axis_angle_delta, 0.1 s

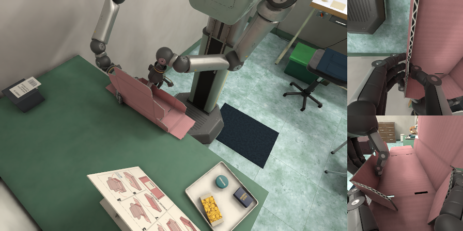R 468 -156 809, 3 96 -27, 100 -1 7, 126, tips 0 -91 135, 23 87 138, 0 86 139, -23 85 140. L 386 -109 806, 14 -24 -96, 99 2 14, 0, tips 0 10 145, 23 -5 147, 0 -5 145, -23 -4 145. Base. Camera 867 364 1577, -46 -30 -84, -63 78 7

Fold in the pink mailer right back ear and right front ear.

right position: 0.3 0.0 0.1; rotation: 0.02 -0.35 -0.94 0.5; thumb: 0.0 0.4 0.3; index: 0.0 -0.1 0.1; middle: 0.0 0.0 0.0; ring: 0.0 0.0 0.0
left position: -0.1 0.0 -0.1; rotation: 0.44 0.10 -0.89 0.2; gripper: 0.0; thumb: 0.0 -1.9 -0.9; index: 0.0 1.2 -0.6; middle: 0.0 0.7 -0.3; ring: 0.0 1.0 -0.5
base: 0.0 0.0 0.0
